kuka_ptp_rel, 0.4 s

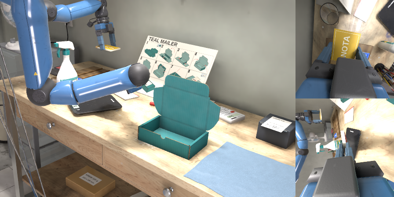R joints 44 -4 112 68 -107 -8, 423 -269 171, 49 76 -43, 6 -53 -85, 10. L joints 0 55 45 16 -99 -83, 721 150 197, 1 -27 -96, -100 -7 0, 74. Torso joints 706. Base. Camera -459 -1128 597, 71 59 -37, 65 -75 5

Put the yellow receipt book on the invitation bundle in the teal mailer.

R: PTP_REL {A1 0.46, A2 0.27, A3 -0.54, A4 0.20, A5 -0.30, A6 -0.29}
R: GRIP(0.2)
L: PTP_REL {A1 -0.34, A2 -0.08, A3 0.34, A4 -0.20, A5 -0.15, A6 0.36}
L: GRIP(65.2)
SET_base({forward -0.5, left -7.9, turn_left -0.25})
